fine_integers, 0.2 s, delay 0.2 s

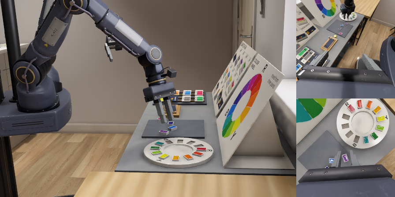R 511 -403 72, 18 -28 -94, -84 -55 0, 26. L 430 49 233, 13 -72 -68, -99 -13 -5, 110. Camera 234 -1562 453, 18 95 -25, 98 -19 -4
51129,-40260,7187,25921,-14026,4369,2587,42952,4908,23331,18630,-16606,8608,11000

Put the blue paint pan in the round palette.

54172,-34772,5559,25274,-15078,4252,2587,42941,4934,23335,18622,-16606,8627,11000
